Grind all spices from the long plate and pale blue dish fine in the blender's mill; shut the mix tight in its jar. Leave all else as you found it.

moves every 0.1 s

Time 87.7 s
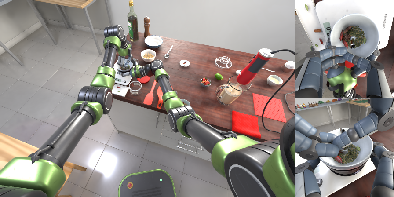C556 R466659417430535562566500575099t500443645i512559647m488558646e538632311 L468649411492599488555515582000t500505629i512496630m488495631e454606318 E491556

hold
hold
hold
hold
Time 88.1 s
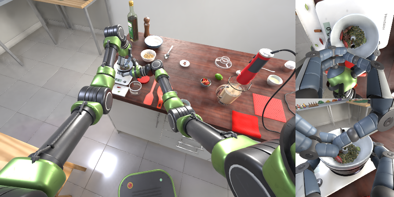C556 R466659417430535562566500575099t500443645i512559647m488558646e538632311 L468649411492599488555515582000t500505629i512496630m488495631e454606318 E491556

hold
hold
hold
hold
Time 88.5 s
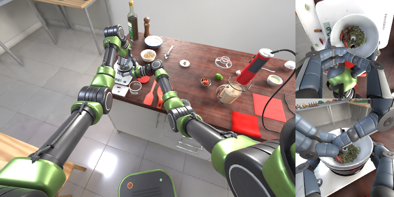C556 R466659417430535562566500575099t500443645i512559647m488558646e538632311 L468649411492599488555515582000t500505629i512496630m488495631e454606318 E491556

hold
hold
hold
hold
